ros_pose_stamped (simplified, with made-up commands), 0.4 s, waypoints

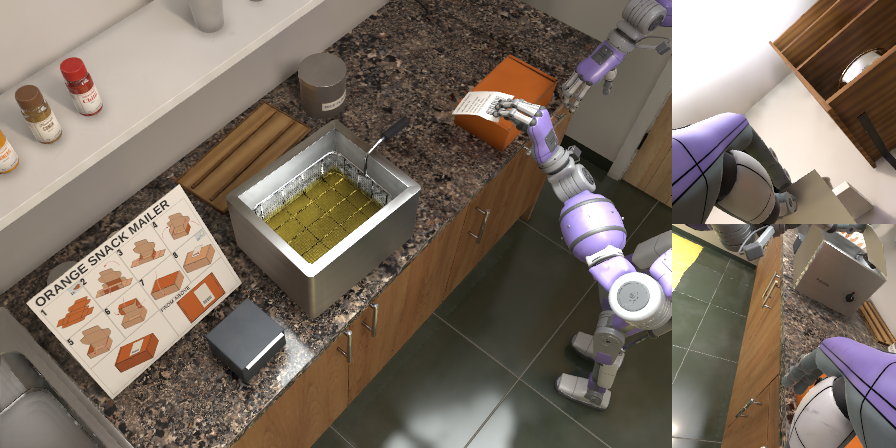R 368 -115 1060, -6 -3 -100, 56 83 -6, 89, tips 15 -5 124, 21 98 126, 4 98 125, -13 99 121. L 514 153 1202, 99 -13 -2, -2 -2 -100, 0, tips 15 -43 123, 19 -53 125, 4 -53 125, -12 -49 121. Base. Camera 341 1178 2234, 27 -48 -83, -87 -48 -1
right_pose: {position: {x: 0.3678, y: -0.1148, z: 1.0599}, orientation: {x: -0.294, y: -0.955, z: 0.026, w: 0.026}}
right_gripper: {position: 0.0886}
right_thumb: {thumb_x: 0.0148, thumb_y: -0.0053, thumb_z: 0.1245}
right_index: {index_x: 0.0211, index_y: 0.0982, index_z: 0.1257}
right_middle: {middle_x: 0.0041, middle_y: 0.0984, middle_z: 0.1254}
right_ring: {ring_x: -0.0130, ring_y: 0.0989, ring_z: 0.1215}
left_pose: {position: {x: 0.5145, y: 0.1534, z: 1.2022}, orientation: {x: -0.477, y: 0.531, z: -0.530, w: 0.457}}
left_gripper: {position: 0.0000}
left_thumb: {thumb_x: 0.0147, thumb_y: -0.0426, thumb_z: 0.1232}
left_index: {index_x: 0.0189, index_y: -0.0527, index_z: 0.1250}
left_middle: {middle_x: 0.0044, middle_y: -0.0527, middle_z: 0.1247}
left_ring: {ring_x: -0.0116, ring_y: -0.0486, ring_z: 0.1205}
base: {forward: 0.0000, left: 0.0000, turn_left: 0.000}

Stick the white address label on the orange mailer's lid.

right_pose: {position: {x: 0.3681, y: -0.1138, z: 1.0599}, orientation: {x: -0.294, y: -0.955, z: 0.026, w: 0.026}}
right_gripper: {position: 0.0892}
right_thumb: {thumb_x: 0.0149, thumb_y: -0.0043, thumb_z: 0.1245}
right_middle: {middle_x: 0.0041, middle_y: 0.0981, middle_z: 0.1255}
right_ring: {ring_x: -0.0129, ring_y: 0.0996, ring_z: 0.1215}
left_pose: {position: {x: 0.5149, y: 0.1544, z: 1.2019}, orientation: {x: -0.481, y: 0.533, z: -0.526, w: 0.456}}
left_thumb: {thumb_x: 0.0161, thumb_y: -0.0569, thumb_z: 0.1173}
left_index: {index_x: 0.0194, index_y: -0.0389, index_z: 0.1191}
left_middle: {middle_x: 0.0047, middle_y: -0.0468, middle_z: 0.1213}
left_ring: {ring_x: -0.0115, ring_y: -0.0484, ring_z: 0.1204}
base: {forward: -0.0030, left: -0.0182, turn_left: 0.005}
